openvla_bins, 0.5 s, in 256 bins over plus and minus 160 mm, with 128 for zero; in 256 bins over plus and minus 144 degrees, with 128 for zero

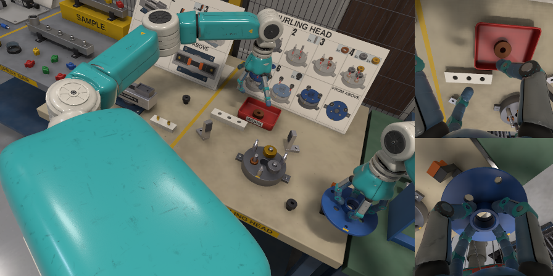R 329 151 676, -13 69 71, -40 62 -67, 33, tips 0 -23 122, 24 0 123, 0 24 123, -23 0 122. L 145 -162 968, -10 68 73, 92 -21 33, 50, tips 0 31 123, 98 0 106, 0 -32 124, -98 0 106. Base. Camera 681, 13 -69 -72

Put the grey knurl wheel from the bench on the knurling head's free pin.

128 128 128 128 128 128 37 128 128 128 128 128 128 128 128 128 128 128 128 17 112 122 128 124 124 101 128 128 128 128 128 128 128 128 128 128 128 128 128 128 128
